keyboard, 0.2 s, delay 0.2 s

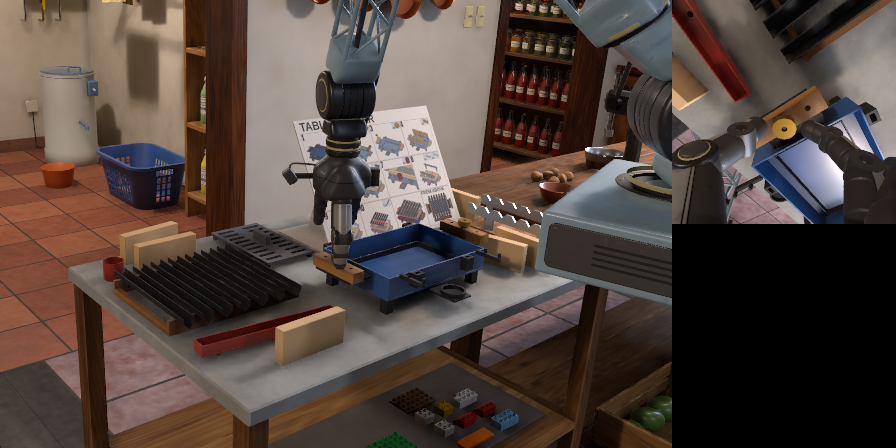R 32 490 1259, 2 100 1, -7 -1 100, 37, tips 0 -31 176, 30 124 157, 0 29 178, -30 125 157. Base. Camera 599, 2 33 94, 100 -5 0

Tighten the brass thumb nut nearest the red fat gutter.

> r1 q23 x1
